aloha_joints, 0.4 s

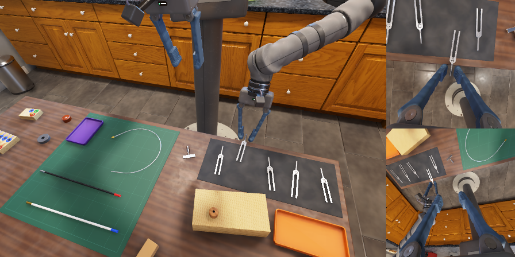R joints 102 27 -87 82 -109 119 -137, 547 -87 310, -13 16 -98, -44 -89 -9, 44. L joints 78 36 -103 107 -145 71 -142, 547 97 9, 34 -15 -93, -40 -92 0, 18. Camera 992 -71 557, -67 -2 -74, 3 100 -5
[1.361, 0.626, -1.806, 1.860, -2.527, 1.240, -2.470, 0.15, 1.785, 0.477, -1.515, 1.435, -1.901, 2.071, -2.387, 0.35]

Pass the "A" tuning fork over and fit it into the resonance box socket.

[1.359, 0.626, -1.807, 1.865, -2.533, 1.243, -2.463, 0.00, 1.785, 0.477, -1.515, 1.435, -1.901, 2.071, -2.386, 0.35]
